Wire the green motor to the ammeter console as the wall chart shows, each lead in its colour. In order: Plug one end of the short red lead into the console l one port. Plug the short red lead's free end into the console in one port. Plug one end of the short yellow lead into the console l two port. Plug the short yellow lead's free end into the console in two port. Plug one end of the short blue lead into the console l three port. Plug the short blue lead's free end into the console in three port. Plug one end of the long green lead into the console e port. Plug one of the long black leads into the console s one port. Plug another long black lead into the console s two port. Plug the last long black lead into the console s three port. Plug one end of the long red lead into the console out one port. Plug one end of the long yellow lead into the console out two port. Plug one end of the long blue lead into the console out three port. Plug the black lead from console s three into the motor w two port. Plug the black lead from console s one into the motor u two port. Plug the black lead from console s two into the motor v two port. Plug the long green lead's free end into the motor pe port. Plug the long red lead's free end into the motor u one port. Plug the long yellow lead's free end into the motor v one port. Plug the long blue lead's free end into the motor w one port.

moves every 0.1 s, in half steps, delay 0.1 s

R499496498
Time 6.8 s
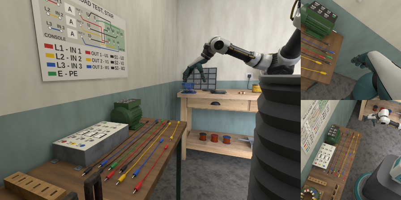C510 R564510471500600500417500556096t515488623i521606624m504606625r487607622l472604602e653492430

Rm500498500
Ri498500500m500481499r500489501l500498501
Ri496500500m500456485r500458494l502476507
Ri495500500m502445462r502437467l506446496
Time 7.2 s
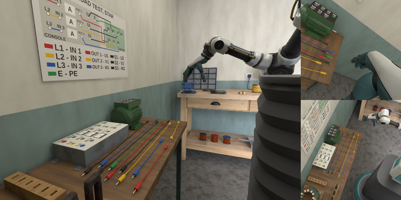C510 R564510471500600500417500556096t515488623i520606624m504594625r487600622l472602603e654492430

Rm502458456r503449447l507439468
Ri498500500m502482468r502476456l505461455
Rr501496479l501489465
Rm500499494l500501483
